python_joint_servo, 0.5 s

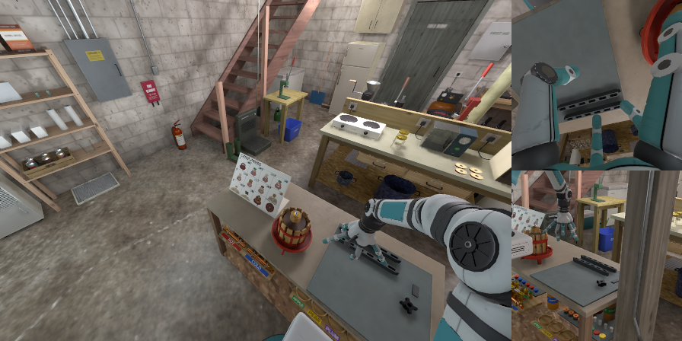R joints -17 29 110 1 41 -2, 541 152 224, 0 1 -100, 95 32 1, 87, tips 0 -54 147, 113 -37 129, 30 41 147, -29 40 147, -112 -37 130. Torso joints 799. Base. Camera 7 243 954, 57 49 -66, 65 -76 0
arm.servo_j([-0.301, 0.509, 1.915, 0.010, 0.710, -0.027])
arm.gripper.move(0.087)
arm.move_thumb(0.000, -0.054, 0.147)
arm.move_index(0.113, -0.037, 0.129)
arm.move_middle(0.030, 0.041, 0.147)
arm.move_ring(-0.029, 0.040, 0.147)
arm.move_little(-0.112, -0.037, 0.130)
torso.move(0.799)
base.move(0.000, 0.000, 0.000)

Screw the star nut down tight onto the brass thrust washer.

arm.servo_j([-0.039, 0.594, 1.949, 0.001, 0.597, -0.265])
arm.gripper.move(0.080)
arm.move_thumb(0.000, -0.049, 0.146)
arm.move_index(0.114, -0.037, 0.129)
arm.move_middle(0.027, 0.038, 0.146)
arm.move_ring(-0.027, 0.038, 0.146)
arm.move_little(-0.113, -0.037, 0.129)
